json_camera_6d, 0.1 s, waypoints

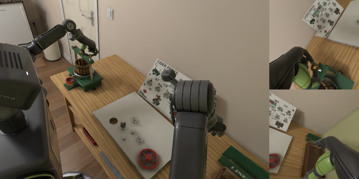R 174 127 478, -12 73 67, 90 -21 39, 96, tips 15 -12 123, 21 106 124, 4 106 125, -13 107 122, -28 104 102. L -293 -220 1061, -12 73 67, -97 6 -24, 10, tips 18 -29 107, 18 -64 108, 7 -45 63, -10 -43 56, -22 -42 51. Base. Camera 856, 12 -73 -67
{"right": {"position": [0.174, 0.127, 0.478], "rotation": [-0.425, -0.647, 0.633, 0.897, -0.208, 0.389], "gripper": 0.096, "thumb": [0.015, -0.012, 0.123], "index": [0.021, 0.106, 0.124], "middle": [0.004, 0.106, 0.125], "ring": [-0.013, 0.107, 0.122], "little": [-0.028, 0.104, 0.102]}, "left": {"position": [-0.293, -0.220, 1.061], "rotation": [0.213, 0.679, -0.703, -0.970, 0.058, -0.238], "gripper": 0.010, "thumb": [0.018, -0.029, 0.107], "index": [0.018, -0.064, 0.108], "middle": [0.007, -0.045, 0.063], "ring": [-0.010, -0.043, 0.056], "little": [-0.022, -0.042, 0.051]}, "base": [0.000, 0.000, 0.000]}

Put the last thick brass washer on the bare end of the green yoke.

{"right": {"position": [0.174, 0.127, 0.478], "rotation": [-0.424, -0.648, 0.633, 0.898, -0.209, 0.389], "gripper": 0.096, "thumb": [0.015, -0.012, 0.123], "index": [0.021, 0.106, 0.124], "middle": [0.004, 0.106, 0.125], "ring": [-0.013, 0.107, 0.122], "little": [-0.028, 0.104, 0.102]}, "left": {"position": [-0.295, -0.215, 1.062], "rotation": [0.213, 0.678, -0.703, -0.970, 0.058, -0.237], "gripper": 0.000, "thumb": [0.018, -0.033, 0.105], "index": [0.020, -0.056, 0.105], "middle": [0.007, -0.045, 0.063], "ring": [-0.010, -0.044, 0.055], "little": [-0.021, -0.042, 0.051]}, "base": [0.000, 0.000, 0.000]}
